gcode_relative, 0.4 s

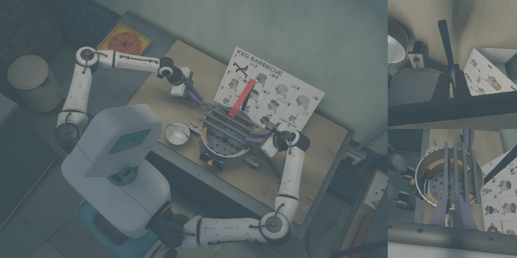R 517 -217 282, -1 58 -82, 100 2 0, 22. L 568 78 140, 24 -52 -82, 91 41 1, 12. Base. Camera -79 -371 1683, 31 23 -92, 65 -76 3

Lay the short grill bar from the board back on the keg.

T1 G91 G1 X30.1 Y-63.6 Z-50.1 A-0.3 B-0.4 C-10.3 S21.6
T2 G91 G1 X2.5 Y-18.0 Z87.5 A-0.2 B0.2 C-0.5 S0.0
